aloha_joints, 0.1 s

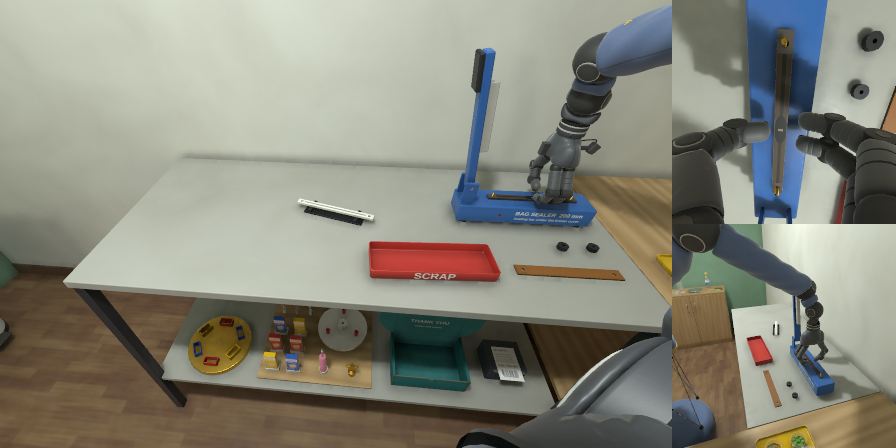R joints -12 123 -21 95 -52 28 -47, 540 -845 83, 0 0 -100, -87 50 0, 30, tips 0 -27 159, 15 25 160, -15 25 160. Torso joints 565. Camera 131 -45 589, 69 -32 -65, -42 -91 0
[-0.213, 2.141, -0.369, 1.664, -0.903, 0.496, -0.823, 0.20, 0.000, -0.027, 0.159, 0.015, 0.025, 0.160, -0.015, 0.025, 0.160, 0.565]

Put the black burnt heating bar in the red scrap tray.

[-0.221, 2.130, -0.368, 1.667, -0.895, 0.480, -0.819, 0.16, 0.000, -0.023, 0.159, 0.015, 0.021, 0.160, -0.015, 0.020, 0.160, 0.565]
